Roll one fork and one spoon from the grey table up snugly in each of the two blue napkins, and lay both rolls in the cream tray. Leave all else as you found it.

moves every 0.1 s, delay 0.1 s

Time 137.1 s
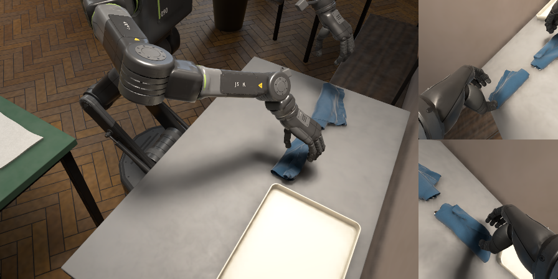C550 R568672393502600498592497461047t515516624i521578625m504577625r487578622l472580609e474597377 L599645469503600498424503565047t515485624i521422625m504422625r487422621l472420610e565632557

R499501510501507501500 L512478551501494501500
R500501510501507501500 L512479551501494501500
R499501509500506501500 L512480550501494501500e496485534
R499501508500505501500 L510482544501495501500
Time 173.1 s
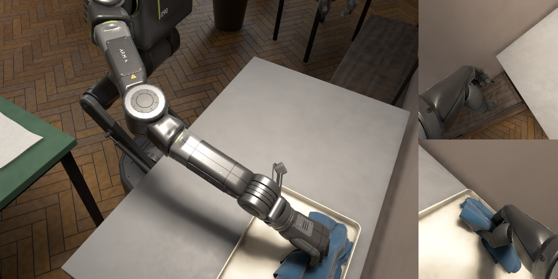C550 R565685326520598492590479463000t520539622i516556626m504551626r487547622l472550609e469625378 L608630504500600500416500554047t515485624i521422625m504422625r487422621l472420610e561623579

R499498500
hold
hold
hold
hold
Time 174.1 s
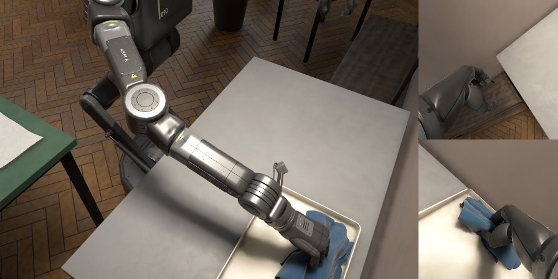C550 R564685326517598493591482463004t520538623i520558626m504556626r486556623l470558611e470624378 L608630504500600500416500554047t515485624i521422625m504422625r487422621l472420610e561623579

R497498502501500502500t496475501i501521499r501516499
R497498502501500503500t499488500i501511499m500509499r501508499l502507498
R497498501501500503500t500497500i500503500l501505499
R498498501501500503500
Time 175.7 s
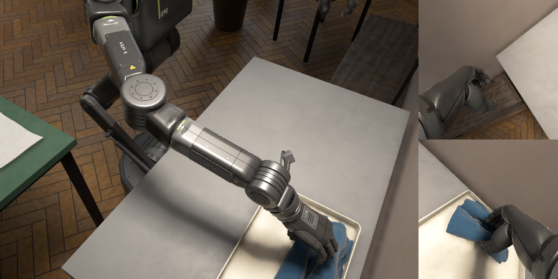C550 R561673327507600497592493462047t515516624i521578626m504578625r488578622l473580610e468614375 L608630504500600500416500554047t515485624i521422625m504422625r487422621l472420610e561623579

R480457521501503501500
R471464530501504502500
R467469534501504502500e454479489
R465473537501504502500e456482492
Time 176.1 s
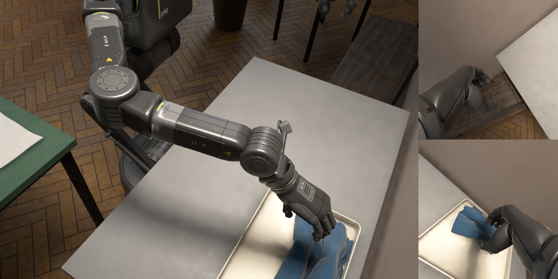C550 R553657336505600497591494458047t515516624i521578626m504578625r488578622l473580610e451605369 L608630504500600500416500554047t515485624i521422625m504422625r487422621l472420610e561623579

R465474537502504502500e461486495
R466476537502504502500e464490498
R466475536502504502500
R466474537501504502500
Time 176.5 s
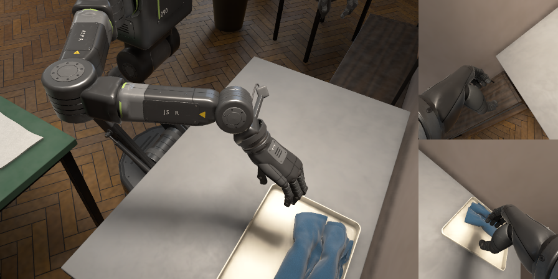C550 R539647350504600498588496453047t515516624i521578626m504578625r488578622l473580610e435600367 L608630504500600500416500554047t515485624i521422625m504422625r487422621l472420610e561623579

R467476536501504502500
R471478532501504502500
R476482526502503502500
R483487519502502502500
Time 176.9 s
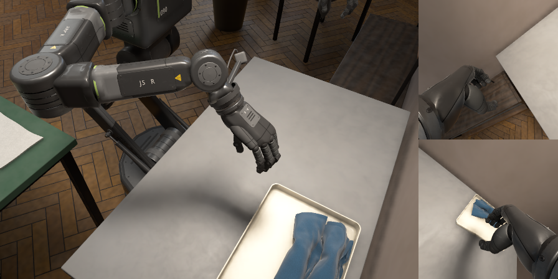C550 R528639362502600498586497448047t515516624i521578626m504578625r488578622l473580610e427598368 L608630504500600500416500554047t515485624i521422625m504422625r487422621l472420610e561623579

R489492512501501501500
R494496506
hold
hold
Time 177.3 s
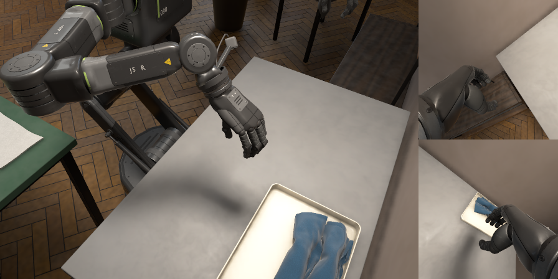C550 R522636367501600500584499446047t515516624i521578626m504578625r488578622l473580610e423598368 L608630504500600500416500554047t515485624i521422625m504422625r487422621l472420610e561623579

hold
hold
hold
hold
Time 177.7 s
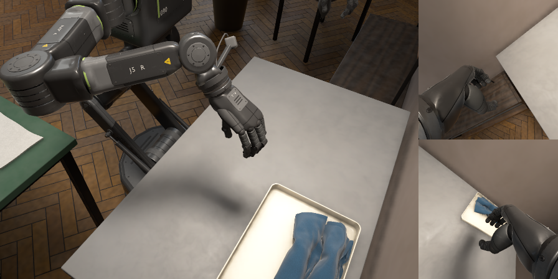C550 R522636368501600500585499447047t515516624i521578626m504578625r488578622l473580610e424598368 L608630504500600500416500554047t515485624i521422625m504422625r487422621l472420610e561623579

hold
hold
hold
hold
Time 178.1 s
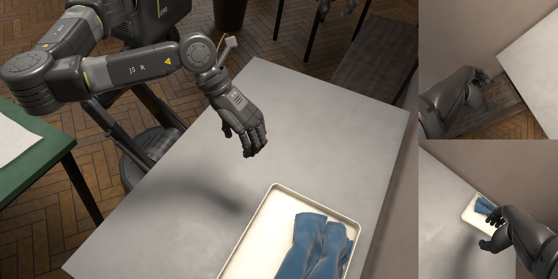C550 R522636368501600500585499447047t515516624i521578626m504578625r488578622l473580610e424598368 L608630504500600500416500554047t515485624i521422625m504422625r487422621l472420610e561623579

done
